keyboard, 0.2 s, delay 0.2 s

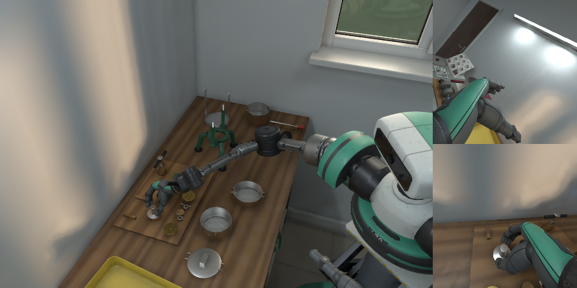R -221 1007 846, -35 89 -29, -64 -1 77, 36, tips 15 21 125, 23 72 125, 6 72 125, -10 40 66, -21 39 59. L 126 528 306, -73 4 68, 68 15 72, 96, tips 15 12 123, 21 -106 124, 4 -106 125, -13 -107 122, -28 -104 102. Base. Camera 1068, 0 64 76, 100 0 0

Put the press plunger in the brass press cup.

R> x26 thumb 0 5 0 index 0 -7 0 middle 0 -8 0
